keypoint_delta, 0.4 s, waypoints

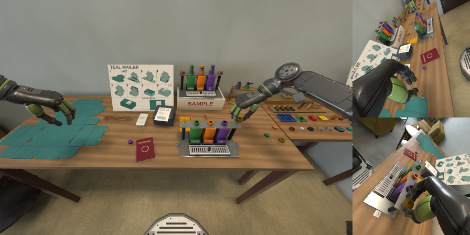R 288 367 388, 0 100 0, -100 0 1, 21, tips 14 26 124, 24 63 126, 5 62 126, -11 43 56, -22 42 51. L -398 293 294, 0 100 0, -88 1 -47, 14, tips 15 -32 124, 23 -61 126, 7 -61 125, -10 -40 66, -21 -39 59. Base. Head 0 43. Camera 530, 0 68 73, 100 0 0

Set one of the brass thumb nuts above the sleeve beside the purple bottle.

R498508500486500500514500500t502523493i498489497m500488495r501500500l500500500 L500500500497501498505501502t500500500i500499500m500499499r500500500l500500500 B500500500 E500500
